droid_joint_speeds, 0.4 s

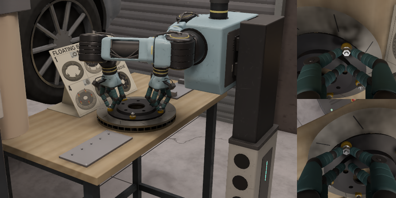R joints 86 22 -104 125 -107 82 -144, 311 -23 914, 10 -3 -99, 35 94 0, 10, tips 19 -13 130, 19 13 131, -19 11 130, -19 -10 130. L joints 91 27 -107 93 94 -69 -125, 474 62 915, -2 -10 -99, 99 -17 0, 15, tips 18 16 131, 19 -16 130, -19 -10 129, -19 8 128. Torso joints 733. Base. Camera -565 1375 1546, 52 -78 -35, -84 -55 0

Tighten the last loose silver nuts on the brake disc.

[-0.19, 0.02, 0.15, -0.03, 0.08, 0.25, 1.91, 1.00, 0.000, 0.050, -0.035, 0.000, -0.061, -0.063, 0.000, -0.059, -0.057, 0.000, 0.059, -0.058, 0.08, -0.03, -0.10, 0.03, -0.17, 0.06, 2.20, 0.84, 0.000, 0.002, 0.000, 0.000, 0.000, 0.000, 0.000, -0.012, 0.005, 0.000, 0.018, 0.005, 0.001, 0.000, 0.000, 0.000]
